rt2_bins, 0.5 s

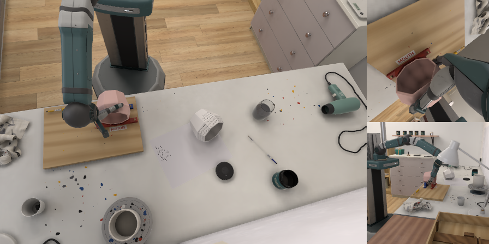R 600 91 111, -65 49 -58, 4 -74 -67, 96, tips 15 -21 118, 21 115 118, 5 112 123. Base. Camera 959 308 891, -40 9 -91, -5 99 12

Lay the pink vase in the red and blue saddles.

0 128 128 124 128 128 128 0 127 121 126 129 133 127 128 133 127 128 128 128
